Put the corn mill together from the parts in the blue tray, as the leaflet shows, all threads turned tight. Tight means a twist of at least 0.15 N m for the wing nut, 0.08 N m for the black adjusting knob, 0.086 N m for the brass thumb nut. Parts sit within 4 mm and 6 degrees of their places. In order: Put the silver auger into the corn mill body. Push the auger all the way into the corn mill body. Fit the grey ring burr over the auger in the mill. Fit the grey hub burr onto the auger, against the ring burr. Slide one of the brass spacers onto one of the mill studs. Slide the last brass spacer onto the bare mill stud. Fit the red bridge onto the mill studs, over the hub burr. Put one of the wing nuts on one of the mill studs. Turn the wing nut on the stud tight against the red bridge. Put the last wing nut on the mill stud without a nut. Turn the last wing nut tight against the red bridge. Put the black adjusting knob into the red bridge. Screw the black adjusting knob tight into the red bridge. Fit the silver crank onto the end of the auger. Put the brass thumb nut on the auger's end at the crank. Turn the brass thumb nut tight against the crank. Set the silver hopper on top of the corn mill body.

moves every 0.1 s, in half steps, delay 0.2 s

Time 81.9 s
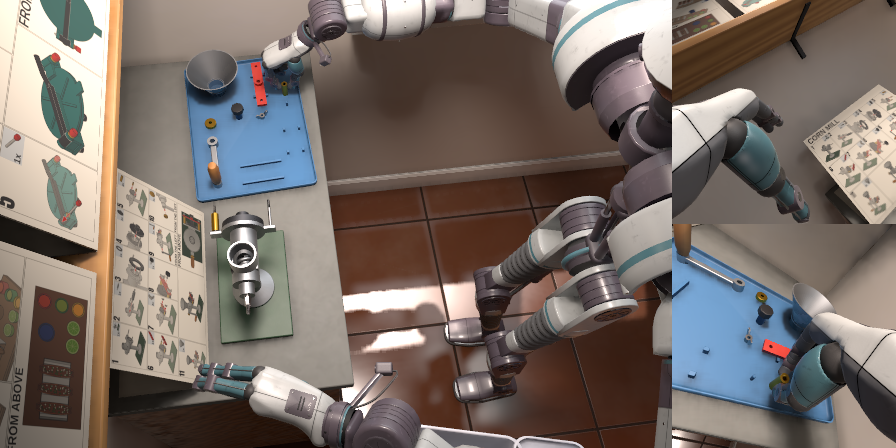C564 R462834509500600500400500502003t522540654i524573656m509554592e600783535 L462756294438576516574564481119t521514652i530370654m506370654e612744218

Rt501515495i503482494m500499496
Rt502516495i503482494m500500496
Rt502516495m500500496
R500492500t502513496i502485495m500500496
R500484500498500498500t502508498i501491497m500500496
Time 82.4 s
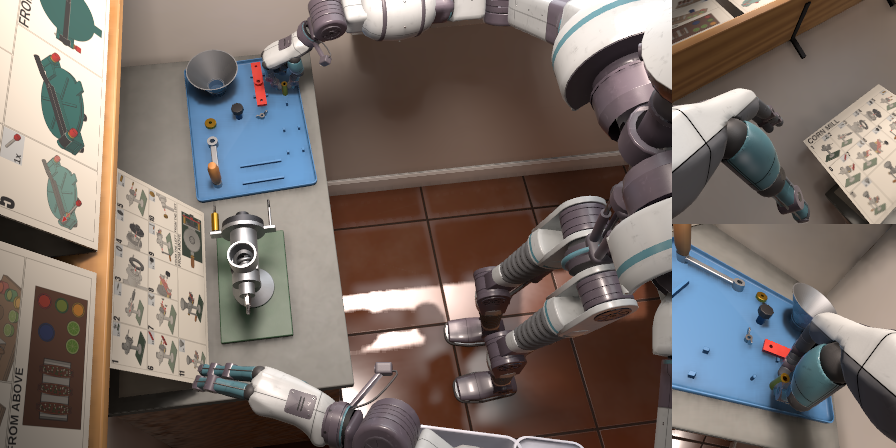C564 R462834509500600500400500502000t521542653i525571655m509554588e600783535 L462756294438576516574564481119t521514652i530370654m506370654e612744218

R500472498493498497500t502507498m500500496
R499464494489498496500t502506498i501492497m500500496
R498458486485498492500m500500496
R497454476480496487500t502508498i501493498m500501497
R495452466473496484500t502509498
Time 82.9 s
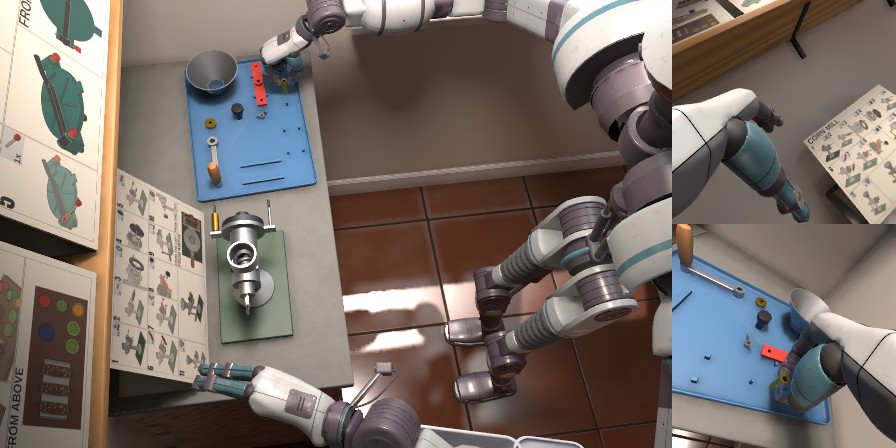C564 R462827508503600493400503500001t521540653i524571655m509554581e598780536 L462756294438576516574565481119t521514652i530370654m506370654e612744218

R493456454469496482500t503511497i502491497m500502499
R494462446469496482500t503512497i502488496
R493466440469496480500t503513496i502486495
R493468436469498480500t503515496i502485495
R492472434469500480500t503517495i503483494
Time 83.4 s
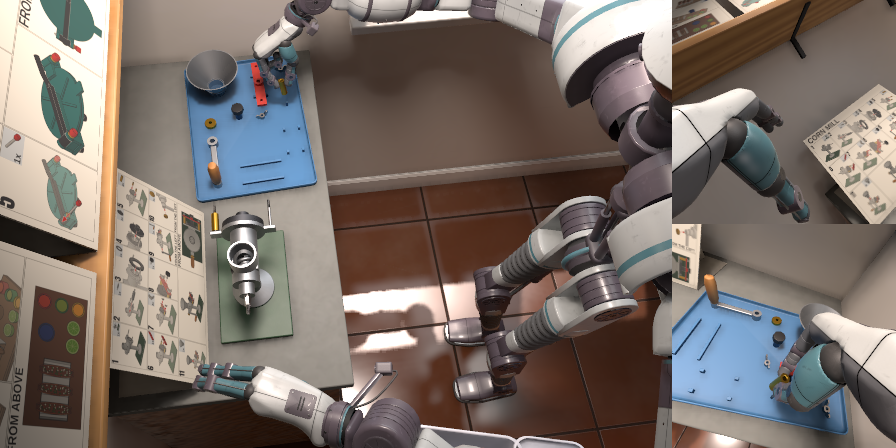C564 R462816494519593468402518494002t521541653i524571655m509556579e588780533 L462756294438576516574564481119t521514652i530370654m506370654e612744218

R493476436471502478500
R494482434471504478500
R494488432471506478500
R494492432473508478500
R494492434473512480500t503511497i501489496
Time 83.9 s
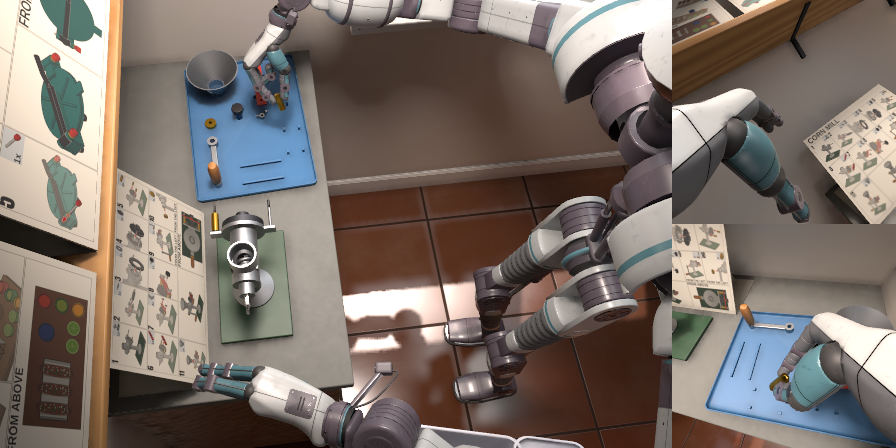C564 R461809478533578447406532489001t521542653i525571655m509556579e577785525 L462756294438576516574564481119t521514652i530370654m506370654e612744218

R496492434473514480500t503506499i500493498m500500499
R498496434473514480500t503507498
R496494434473514482500
R497494436473516482500t502509498i501491497
R499496437473518482500t502511497i502489496m500500501
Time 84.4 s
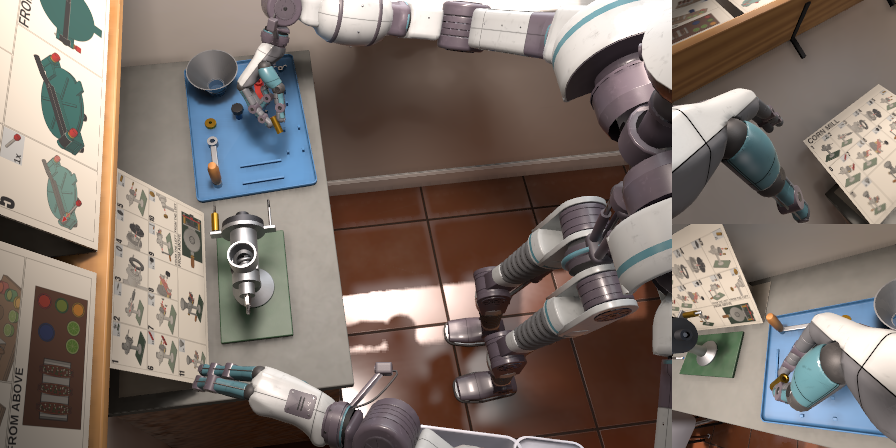C564 R460807459539555426412547489002t522541653i524572655m509556578e573792516 L462756294438576516574564481119t521514652i530370654m506370654e612744218

R499496437473518482500t502512497i502487496
R499496437473518484500t502514496i502486495
R499494439474520486500t503516495i503484494
R501498439474520486500t503517495i503483494
R504498441474520486500
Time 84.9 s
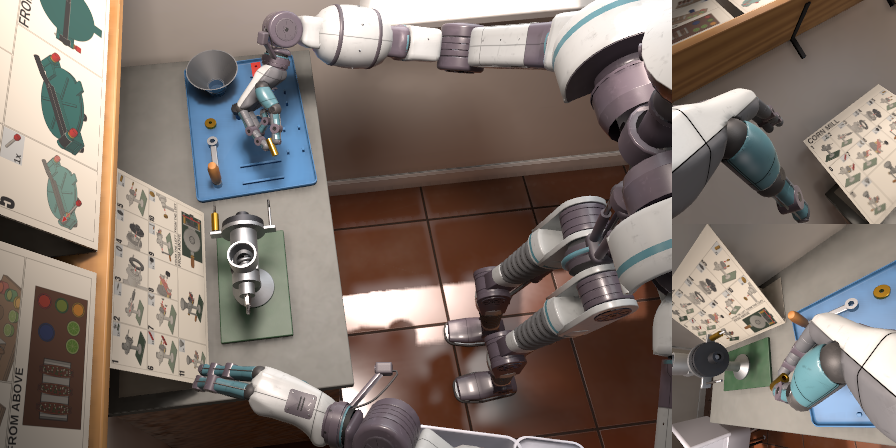C564 R459804440531527409420559490001t522541653i524571655m509556579e575802507 L462756294438576516574564481119t521514652i530370654m506370654e612744218

R503498439474520486500
R504498441478518487500
R504498443482516490500
R505498449487512494500
R506500459491508495500
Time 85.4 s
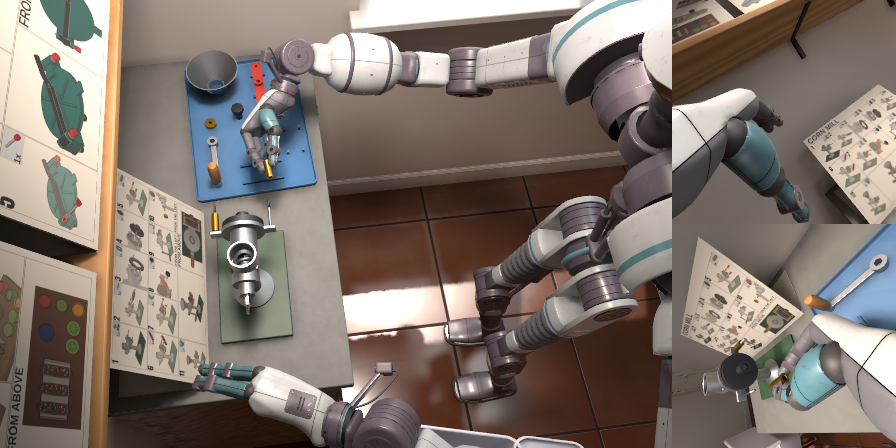C564 R459802426519506402425565490001t522542653i525571655m509556579e581812497 L462756294438576516574564481119t521514652i530370654m506370654e612744218

R504502471
R501500482
R501500492498500500500
hold
Rt503513496i502486495
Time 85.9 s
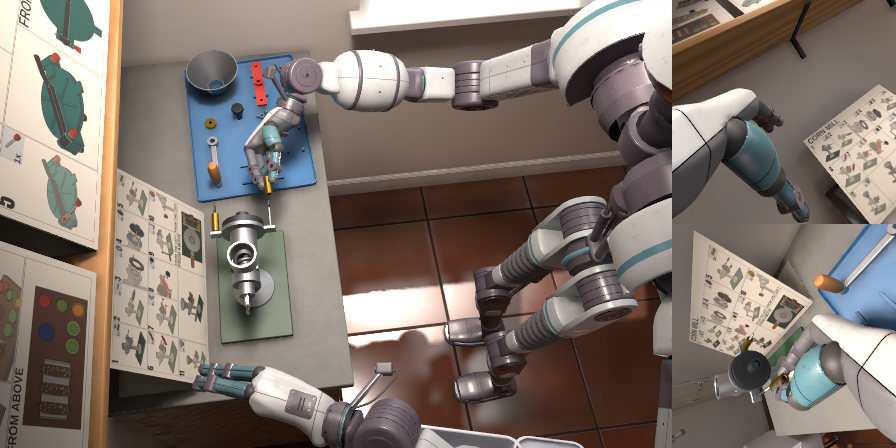C564 R460802418514500401426567490001t522542653i525571655m509556579e583815493 L462756294438576516574564481119t521514652i530370654m506370654e612744218

Rt502508498i501491497m500500499
R500500500t502506498i501493497
R500502498500502500500
R499502496498504500500i501493498
R501502494496504499500
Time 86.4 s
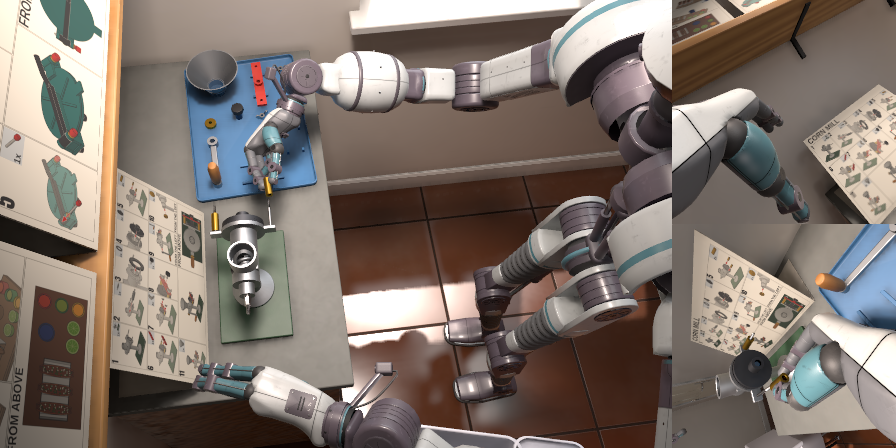C564 R460802418514500401426567490002t522541653i524571655m509556578e583815493 L462756294438576516574564481119t521514652i530370654m506370654e612744218

R501502490496506499500
R500502488
R502500488
R503500490
R501500490
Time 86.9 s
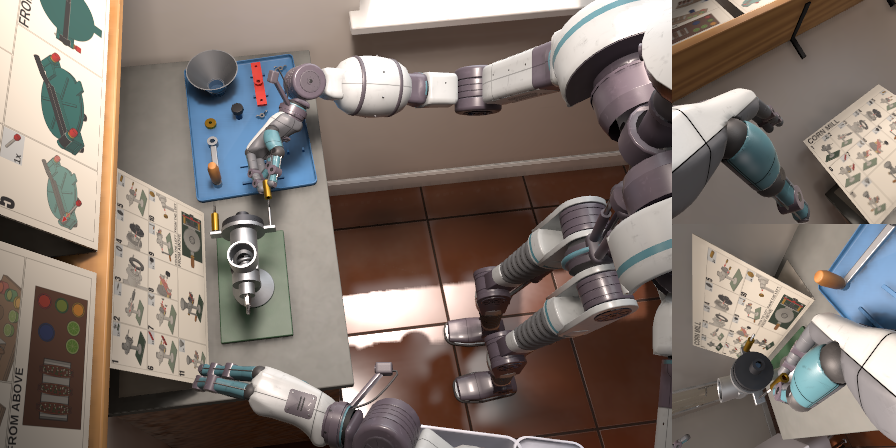C564 R460802415510497401426567491002t522541653i524572655m509556578e585817491 L462756294438576516574564481119t521514652i530370654m506370654e612744218

R501500492
hold
R502500498
hold
hold
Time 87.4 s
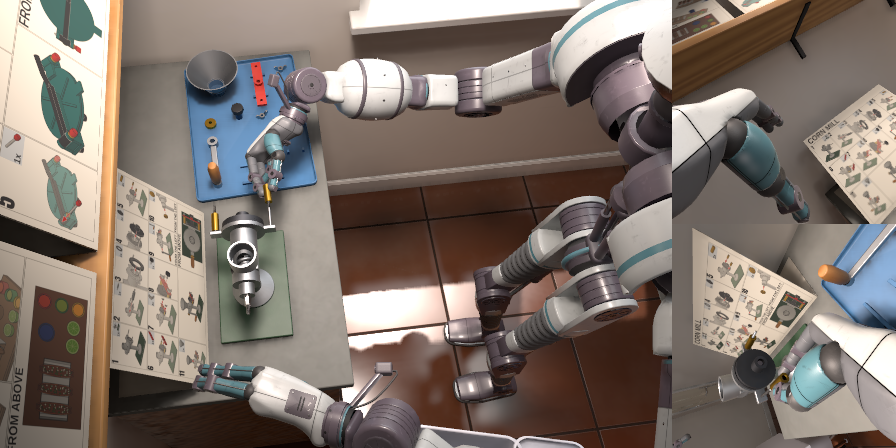C564 R460802413510497401426567491002t522541653i524572655m509556578e585817491 L462756294438576516574564481119t521514652i530370654m506370654e612744218

hold
R501500492
R501500480
R505500463
R507500452e500512474
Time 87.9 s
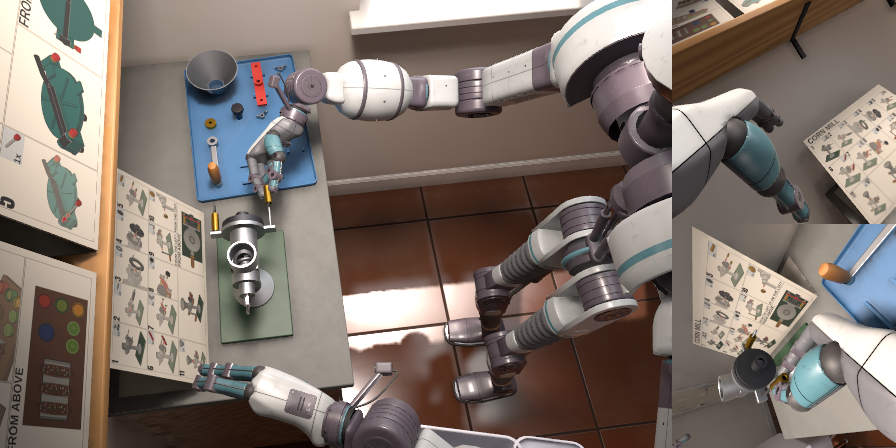C564 R461802411510497401426567491002t522541653i524572655m509556578e585817490 L462756294438576516574564481119t521514652i530370654m506370654e612744218

R507500450
R506500457
R504500471
R503500481
hold
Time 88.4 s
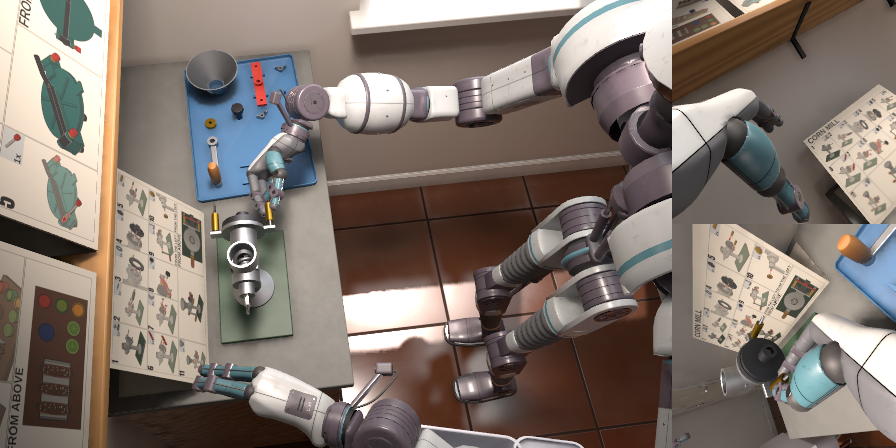C564 R462802400510497401426567491002t522541653i524572655m509556578e585820484 L462756294438576516574564481119t521514652i530370654m506370654e612744218

hold
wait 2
Rt501505499i501494498
Rt500502500i500498500
Rt500499500i500501500
hold
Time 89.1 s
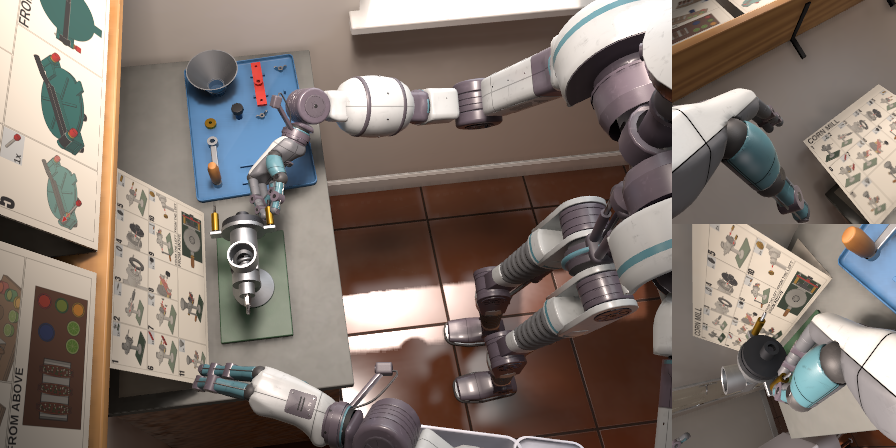C564 R462802400510497401426567491003t522541653i524572655m509556578e585820484 L462756294438576516574564481119t521514652i530370654m506370654e612744218

Rt500499500i500501500
Rt500499500i500501500
Rt500497500i499503500
Rt500493500i499508499m500498503
Rt500493500i499509499m500500505
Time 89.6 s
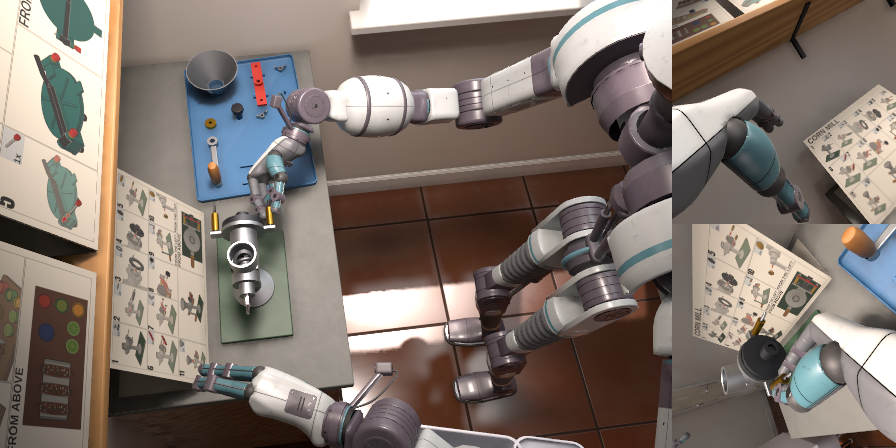C564 R462802400510497401426567491005t522539653i524574655m509556578e585820484 L462756294438576516574564481119t521514652i530370654m506370654e612744218

Rt500496500m500499510
Rt500499500m500501506
Rm500500503
Rm500500503
R499500506m500500503
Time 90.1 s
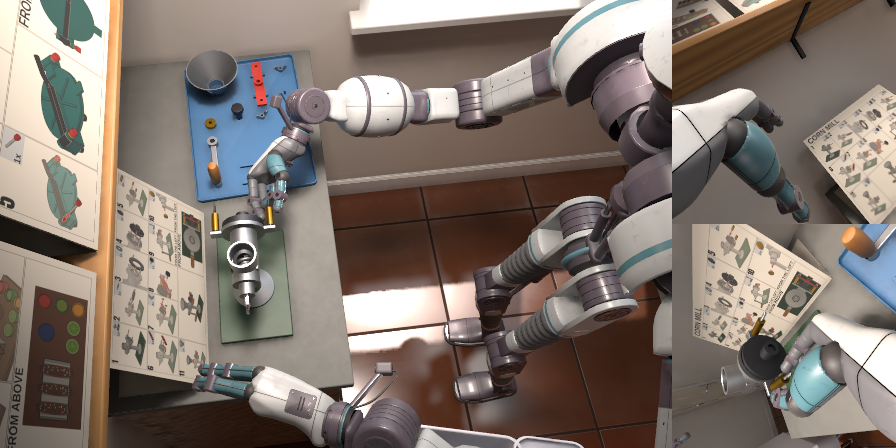C564 R462802400510497401426567491016t522532653i523584654m509555587e585820484 L462756294438576516574564481119t521514652i530370654m506370654e612744218

R498500516
R496500527501498504500m500500503
R494500531501496506500
R493500535504492512500
R494500539506490515500m500500501
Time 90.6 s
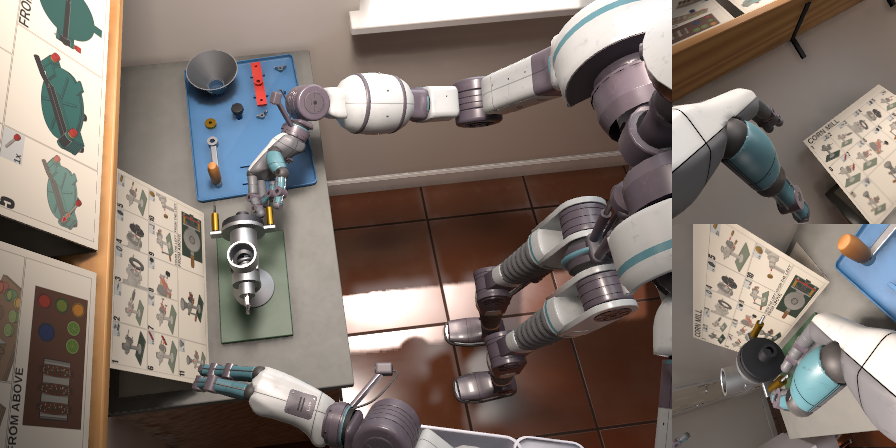C564 R462802404511498401425566490016t522532653i523584654m509555591e585819486 L462756294438576516574564481119t521514652i530370654m506370654e612744218

R492498540509488523500
R491498536510486527500
R493498533513486531500
R493500535513486532500
R494500539513486534500
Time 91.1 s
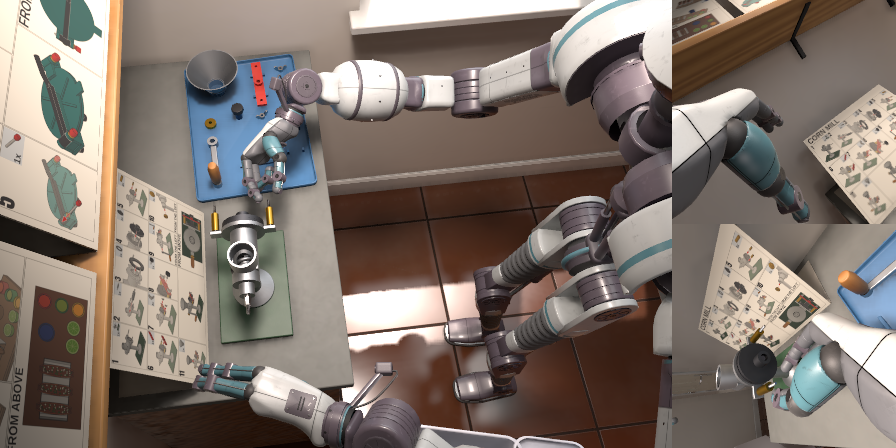C564 R460802413521508402415552486016t522532653i523584654m509555592e582815491 L462756294438576516574564481119t521514652i530370654m506370654e612744218

R494500539513486534500
R494500541515486534500
R494500541515486534500
R494500541513488532500
R494500539513488532500
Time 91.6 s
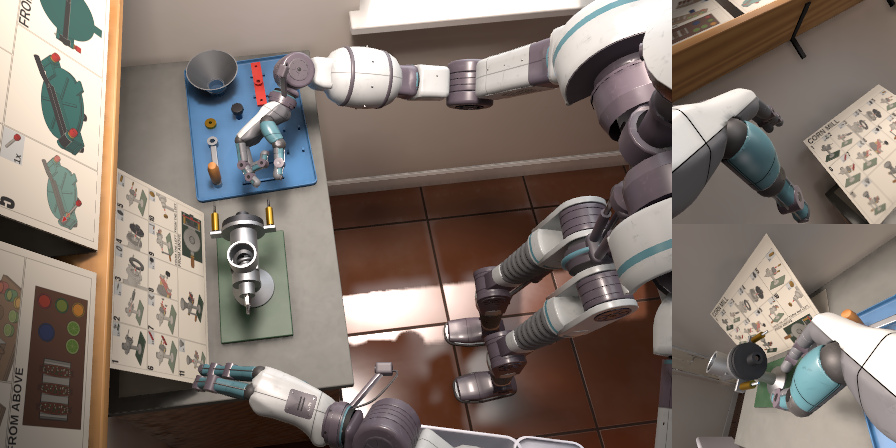C564 R459803425527530409405523479016t522532653i523584654m509555592e579812495 L462756294438576516574564481119t521514652i530370654m506370654e612744218

R494500545515488534500
R493500551517490534500
R494502557519494532500
R495502563520496529500
R494502572522500529500
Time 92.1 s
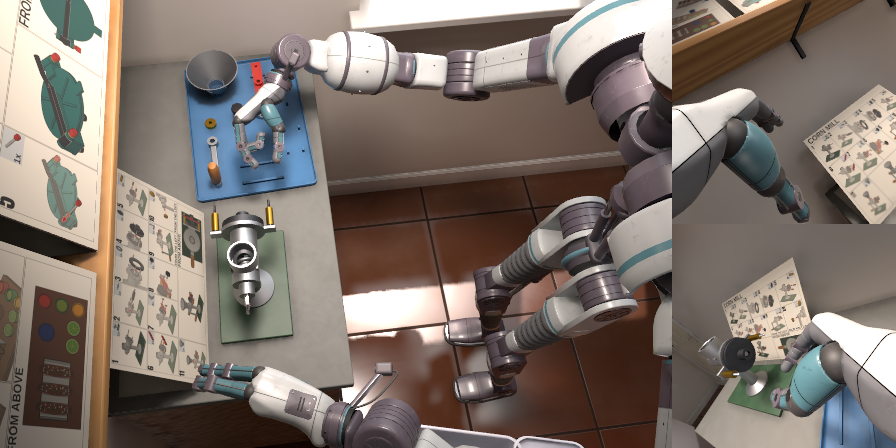C564 R457805436524548416404499472016t522532653i523584654m509555592e579809500 L462756294438576516574564481119t521514652i530370654m506370654e612744218

R493504578522502529500
R493506580524504529500
R492504584528506526500
R492504586529508522500
R491506588531510518500
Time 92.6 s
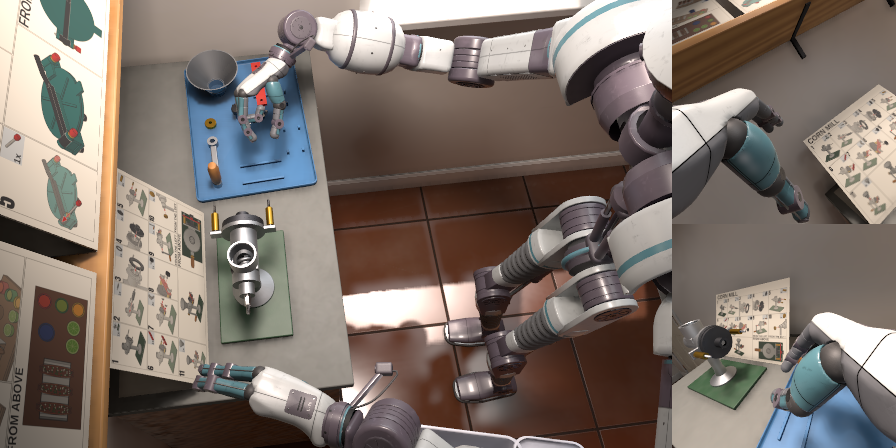C564 R454807459505571430407478471016t522532653i523584654m509555592e584805508 L462756294438576516574565481119t521514652i530370654m506370654e612744218

R491508588532512513500
R491506590534514509500
R491504590535514507500e516472538
R491506588537514505500
R490512584537514503500
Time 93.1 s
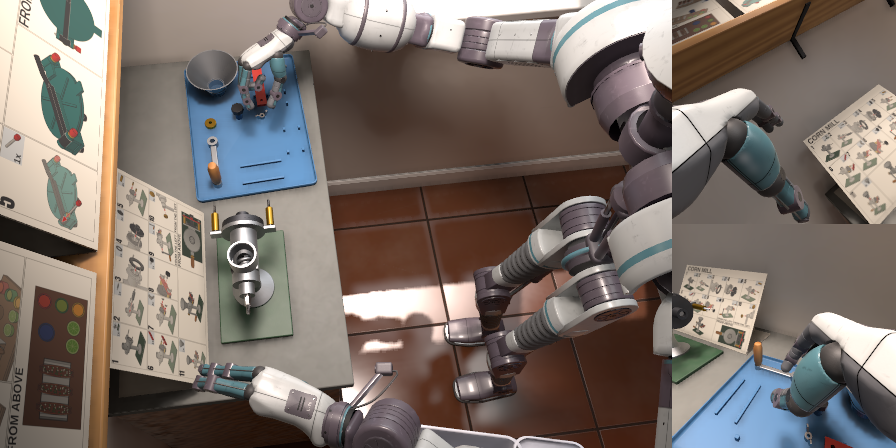C564 R451809483490588454406476474016t522532653i523584654m509555592e589798519 L462756294438576516574565481119t521514652i530370654m506370654e612744218

R488512583536514501500
R489522574536512499500
R489532566532512497500
R492542554528510496500
R494550543522506497500
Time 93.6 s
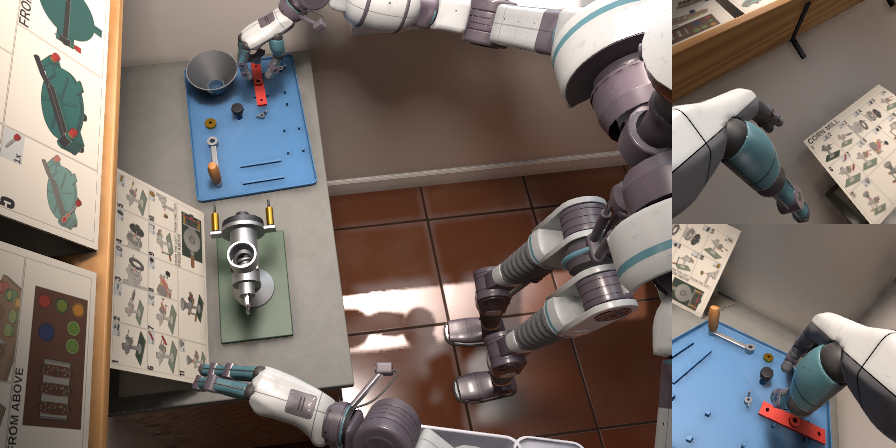C564 R448814505486598485404483479016t522532653i523584654m509555592e590791526 L462756294438576516574564481119t521514652i530370654m506370654e612744218

R495548535516504498500
R498544527510504499500
R498530516
R499520510502500500500
R499510504
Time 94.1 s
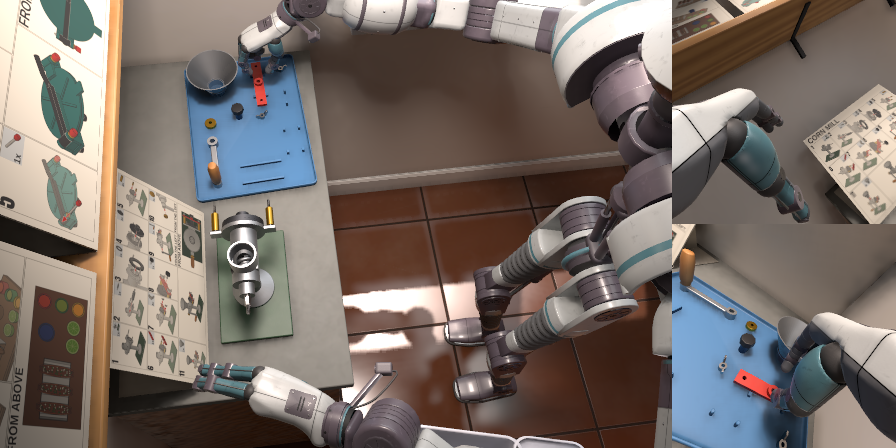C564 R447825514488599497403488481016t522532653i523584654m509555592e590791526 L462756294438576516574564481119t521514652i530370654m506370654e612744218

hold
hold
hold
R500506500
R498514500
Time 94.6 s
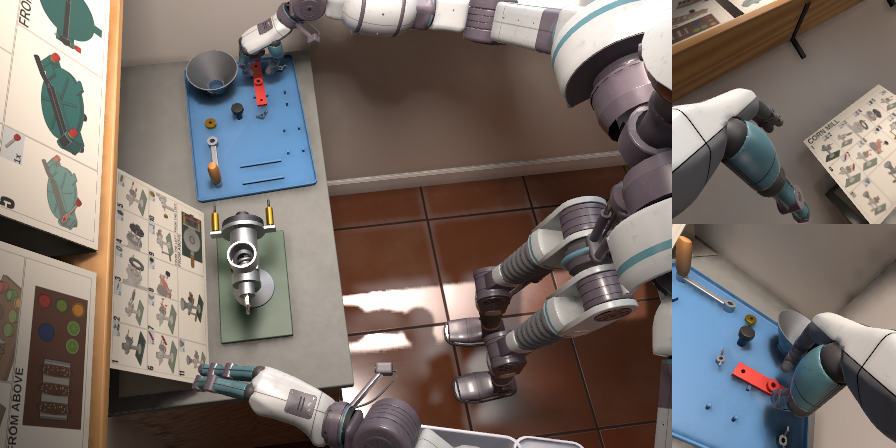C564 R447827515488599498403488481016t522532653i523584654m509555592e590791526 L462756294438576516574564481119t521514652i530370654m506370654e612744218

R496524501
R496530501500502500500
R496532499
R498530500
R500522500
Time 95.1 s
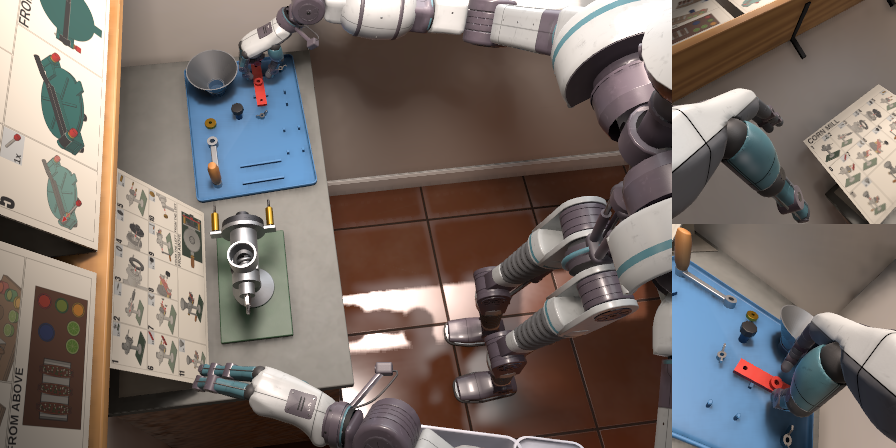C564 R446832515488599497402488481016t522532653i523584654m509555592e590793524 L462756294438576516574564481119t521514652i530370654m506370654e612744218

R502514500
R500506500
hold
hold
hold
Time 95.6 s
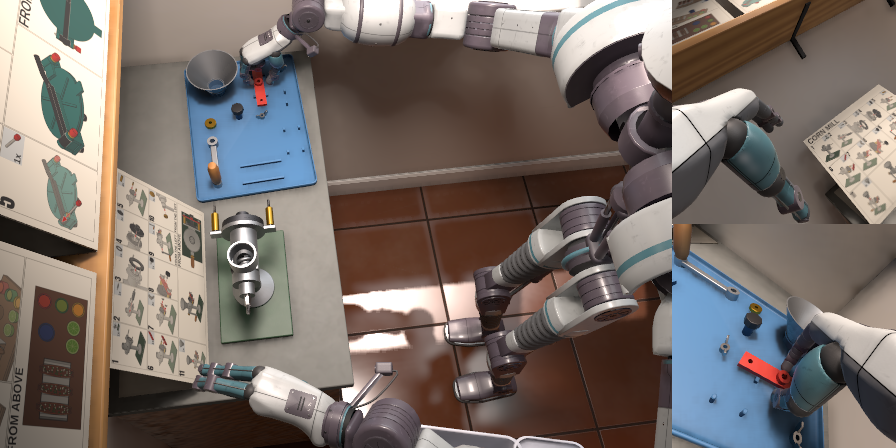C564 R446837515488599498402488482016t522532653i523584654m509555592e590794523 L462756294438576516574564481119t521514652i530370654m506370654e612744218

Rt500503500i500499500
R500502500t500504500i500497500
Rt500504500
Rt499503500i500497500
Rt500503500i500502500
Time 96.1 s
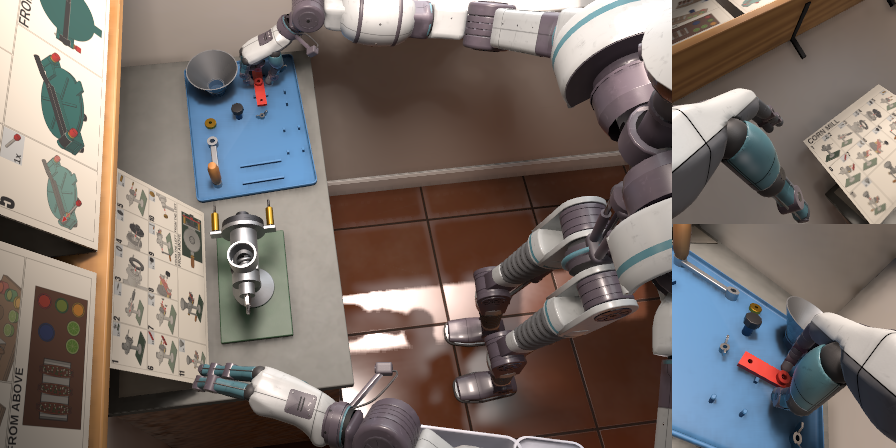C564 R446837515488599498402488482012t522536653i523582654m509555592e590794523 L462756294438576516574564481119t521514652i530370654m506370654e612744218

Rt500503500
Rt500499500i500501500
Rt500508498i501490498m500500499
Rt502517495i503480495m500499496
Rt503524492i504475492
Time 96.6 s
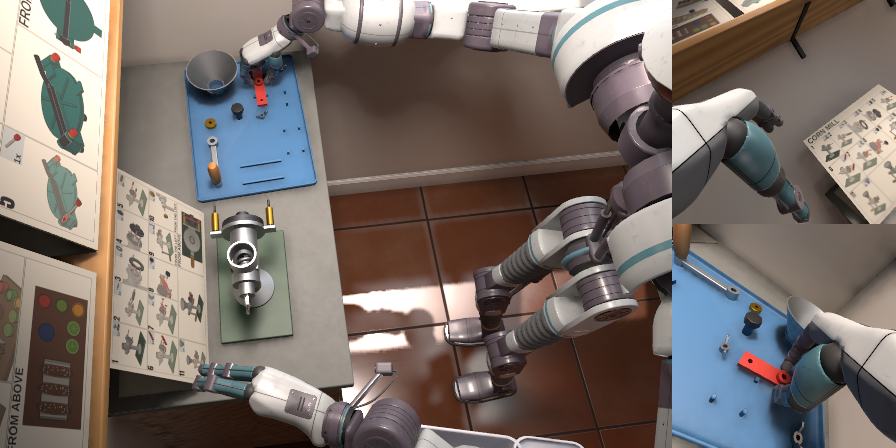C564 R446837515488599498402488482010t522538653i523583654m509555592e590794523 L462756294438576516574564481119t521514652i530370654m506370654e612744218

Rm500500496
Rt503525491i504477492m500500496
Rm500500496
Rm500500496
R500496500m500500496
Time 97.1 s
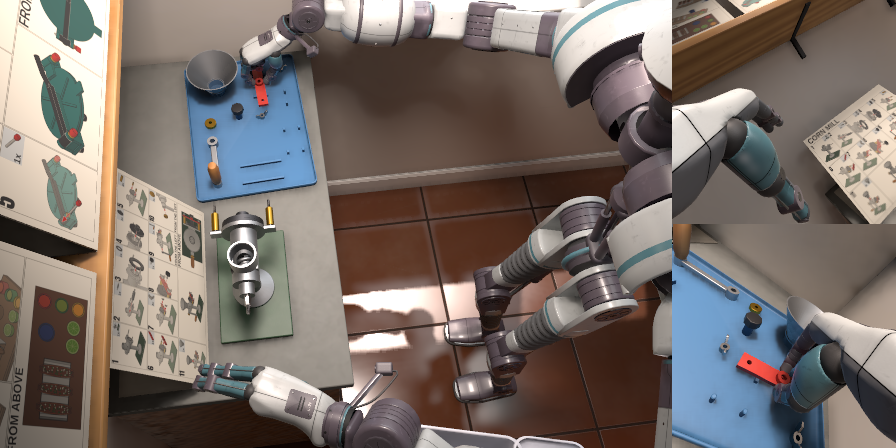C564 R446837515488599498402488482005t522540652i524579654m509554585e590794523 L462756294438576516574564481119t521514652i530370654m506370654e612744218

R500488500
R500472500m500500497
R500458500
R500444500m500501498
R500434500
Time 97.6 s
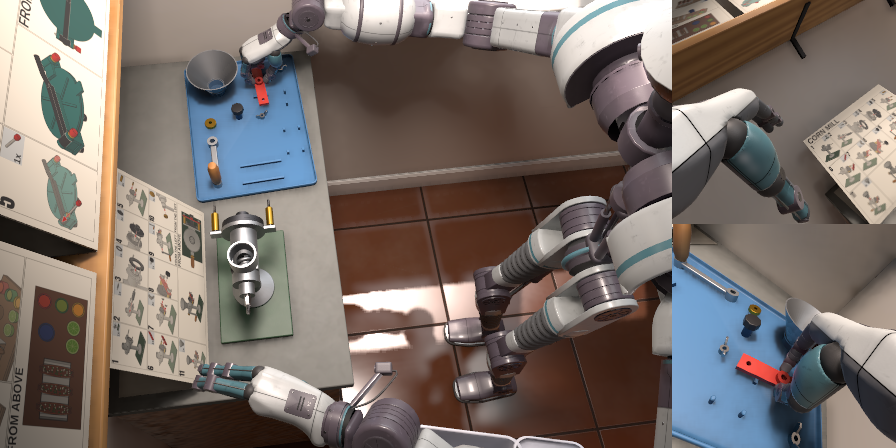C564 R446833515488599498402488482005t521540652i524579654m509554581e590793524 L462756294438576516574564481119t521514652i530370654m506370654e612744218

R499426496498500498500
R499428492
R499430480495498495500e479484505
R499434464491498493500e471486498
R496442446484498488500
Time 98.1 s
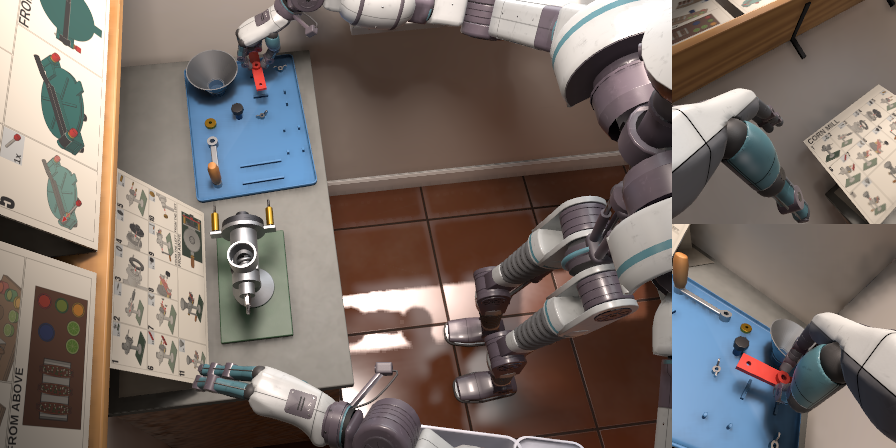C564 R446816514489599497402488482006t521540652i524579654m509555579e587787528 L462756294438576516574564481119t521514652i530370654m506370654e612744218

R494444432482498484500
R497456422479498481500
R496462416477498479500
R494468418476498475500
R493476422476498471500
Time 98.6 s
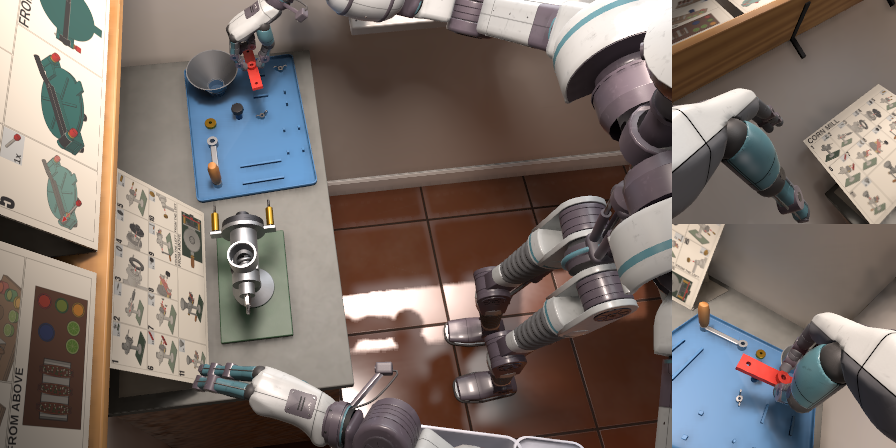C564 R446801494504598480402499481006t521541652i524579654m509555579e576785524 L462756294438577516574564481119t521514652i530370654m506370654e612744218

R493486426475498469500
R494496428477500469500
R494502432479502469500
R495504436481504466500t505524492m500501499
R495504440483506466500
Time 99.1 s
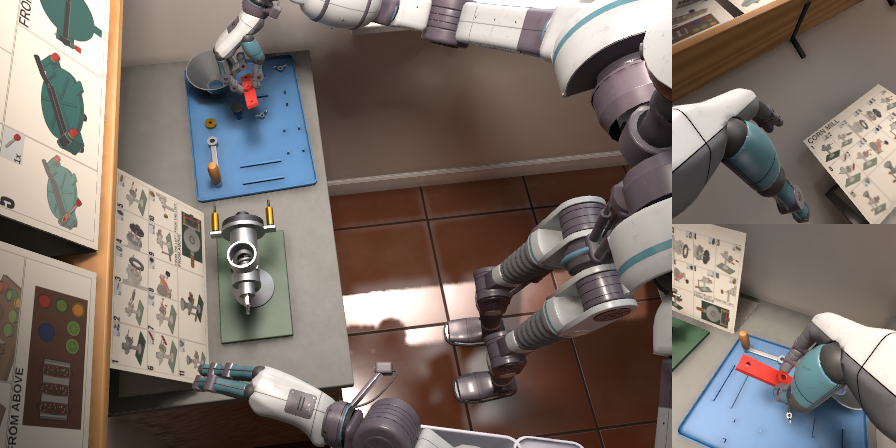C564 R445798476527589462404519478006t521541652i524579654m509555579e560784514 L462756294438577516574564481119t521514652i530370654m506370654e612744218

R494506442487508466500
R496506442489510465500
R496506444491510465500
R496506446491510465500
R496506446491512465500
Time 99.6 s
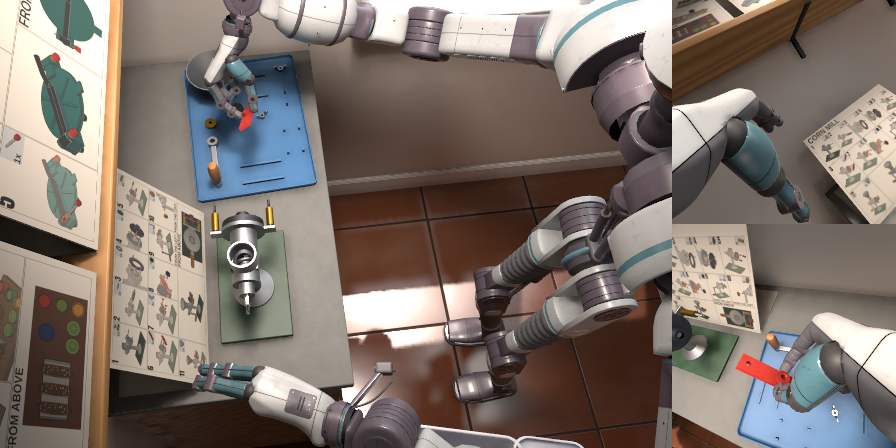C564 R445799458551568448415548480006t521541652i524579654m509556578e548783503 L462756294438577516574564481119t521514652i530370654m506370654e612744218

R498508448491514465500e471494470
R499506450493516467500e477488483
R498504458493518469500e484492488
R498504460496520470500e491496491
R501508464496524472500e498498502
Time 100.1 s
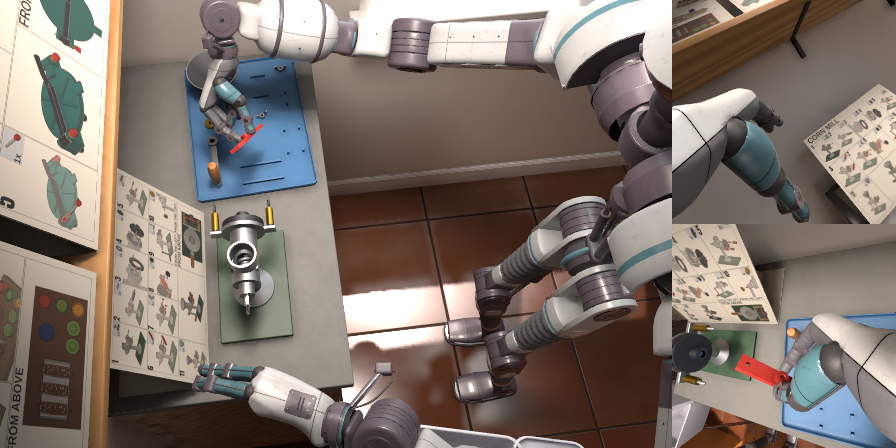C564 R445799444561546436431571486005t522542652i524578654m509556578e541782496 L462756294438576516574564481119t521514652i530370654m506370654e612744218

R501504467498526474500e505502503
R502502469498528474500e508510497
R504506469500530474500
R504504469500530474500
R504502469498528474500
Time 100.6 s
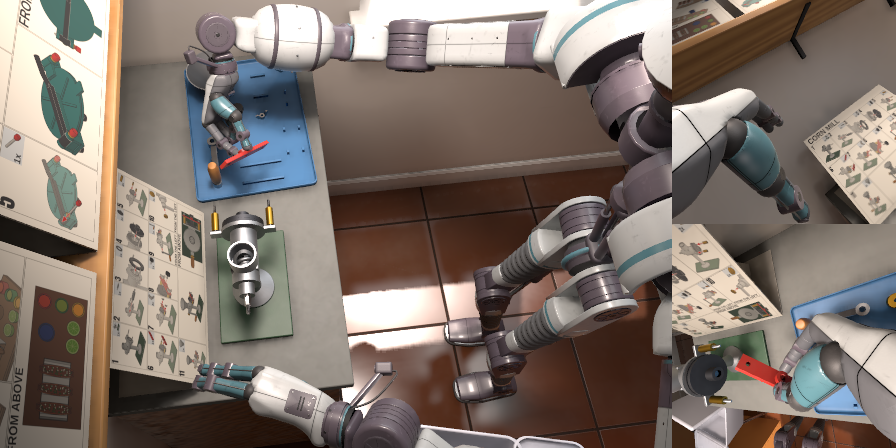C564 R445801435554530421450586499004t522542652i524578654m509556578e541783495 L462756294438576516574564481119t521514652i530370654m506370654e612744218

R503502467498528474500
R504504469498528474500
R504504469500528474500
R506502469500528474500
R505502467498528474500
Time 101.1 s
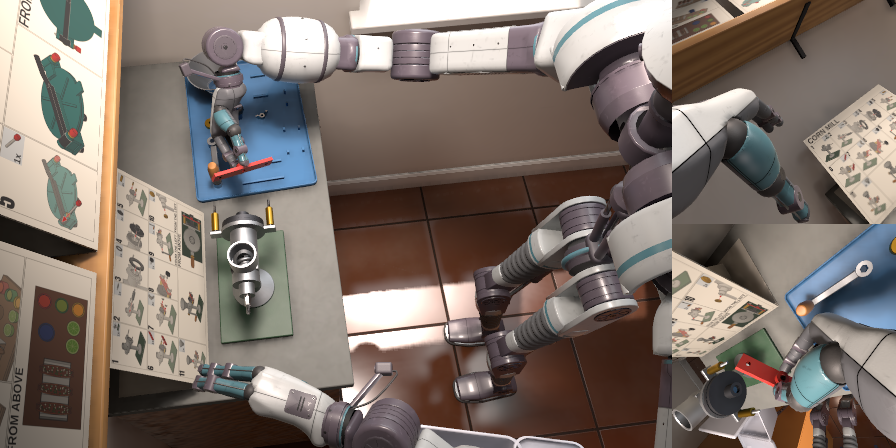C564 R445801427539519410470595507004t522542652i524578654m509556578e544789492 L462756294438576516574564481119t521514652i530370654m506370654e612744218

R505502467499528476500
R507500465499524480500
R509500462498520484500
R507500463499516490500
R505502467499512494500
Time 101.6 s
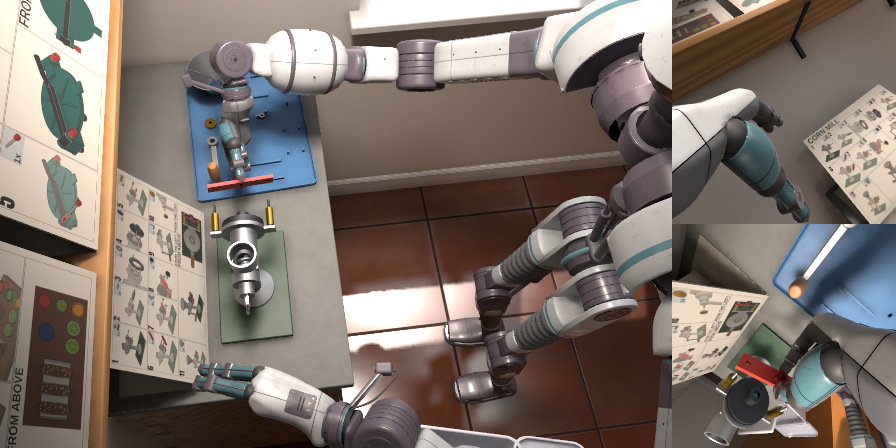C564 R446801416518512402495599511004t522542652i524578654m509556578e548794489 L462756294438576516574564481119t521514652i530370654m506370654e612744218

R504500475499506496500
R503500481
R503498490
hold
hold
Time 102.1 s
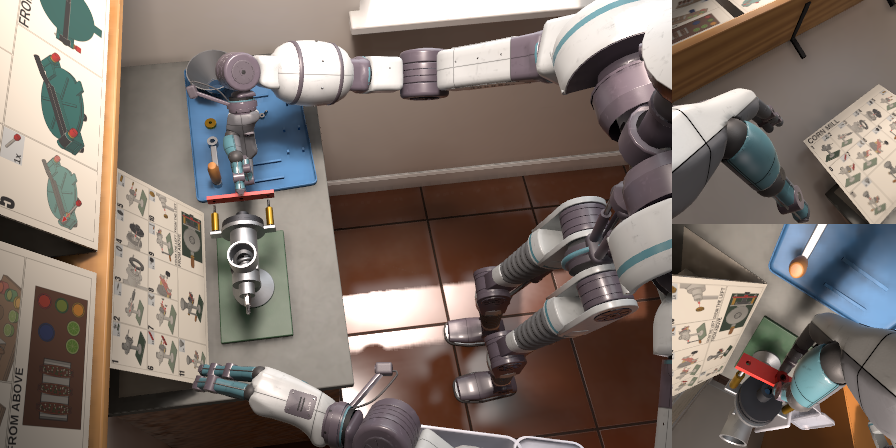C564 R447801410513511401499599511004t522542652i524578654m509556578e549797487 L462756294438576516574564481119t521514652i530370654m506370654e612744218

R500498500
hold
hold
hold
hold
